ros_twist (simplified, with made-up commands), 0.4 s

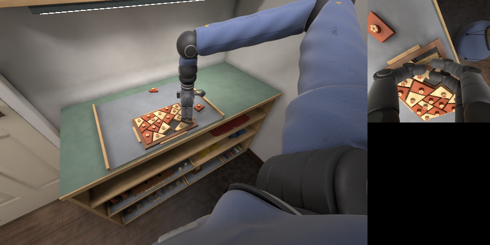R 594 -345 898, 0 1 -100, -85 53 1, 5, tips 0 -16 158, 15 12 160, -15 11 160. Base. Camera 123 -49 1434, 59 -35 -73, -51 -86 0

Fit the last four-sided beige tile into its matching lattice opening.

twist: {linear: {x: -0.008, y: -0.009, z: -0.013}, angular: {x: 0.00, y: 0.00, z: 0.00}}
gripper: {position: 0.001}
thumb: {thumb_x: 0.000, thumb_y: 0.000, thumb_z: 0.000}
index: {index_x: 0.000, index_y: 0.000, index_z: 0.000}
middle: {middle_x: 0.000, middle_y: 0.000, middle_z: 0.000}
cmd_vel: {linear: {x: 0.000, y: 0.000}, angular: {z: 0.000}}
